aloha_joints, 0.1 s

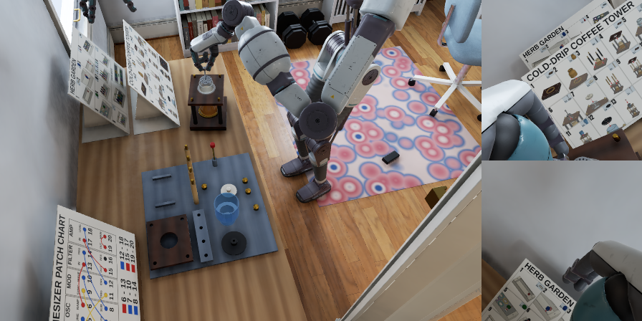R joints 93 45 -71 92 -121 78 -135, 817 -219 463, 0 0 -100, 100 0 0, 119, tips 21 -14 152, 30 130 154, 6 130 155. L joints 54 25 -60 124 21 -96 55, 557 -62 261, 4 -1 -100, -97 25 -4, 0, tips 22 -46 153, 24 -73 155, 8 -56 79. Torso joints 557. Base. Camera 881 1011 1162, -24 -55 -80, -91 41 -1
[0.939, 0.429, -1.042, 2.158, 0.369, -1.677, 0.961, 0.00, 0.022, -0.046, 0.153, 0.024, -0.073, 0.155, 0.008, -0.056, 0.079, 1.619, 0.777, -1.238, 1.604, -2.110, 1.365, -2.351, 1.00, 0.021, -0.014, 0.152, 0.030, 0.130, 0.154, 0.006, 0.130, 0.155, 0.557, 0.000, 0.000, 0.000]

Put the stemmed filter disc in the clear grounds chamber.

[0.929, 0.431, -1.054, 2.153, 0.345, -1.664, 0.961, 0.00, 0.023, -0.055, 0.150, 0.026, -0.064, 0.152, 0.008, -0.055, 0.080, 1.619, 0.777, -1.238, 1.604, -2.110, 1.365, -2.352, 1.00, 0.021, -0.014, 0.152, 0.030, 0.130, 0.154, 0.006, 0.130, 0.155, 0.557, 0.000, 0.000, 0.000]
